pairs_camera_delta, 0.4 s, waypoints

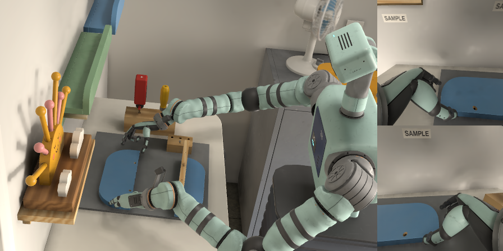R -194 73 1833, -39 91 -14, -89 -34 31, 45, tips 13 0 105, 13 79 106, 5 37 63. L -203 231 1610, -35 18 92, 91 -15 38, 44, tips 13 1 104, 13 -75 107, 5 -36 62. Base. Camera 1174, 11 -81 -57

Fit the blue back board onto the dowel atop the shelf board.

R: position x=-4 y=+19 z=+13 rotation rx=+0.1 ry=+0.1 rz=+0.0 thumb thumb_x=+0 thumb_y=+0 thumb_z=+0 index index_x=+0 index_y=+1 index_z=+0 middle middle_x=+0 middle_y=+0 middle_z=-1 | L: position x=-4 y=+18 z=+13 grip=+1 thumb thumb_x=+0 thumb_y=+0 thumb_z=+0 index index_x=+0 index_y=-4 index_z=-2 middle middle_x=+0 middle_y=+0 middle_z=-1 | base forward=+1 left=+0 turn_left=+0.0
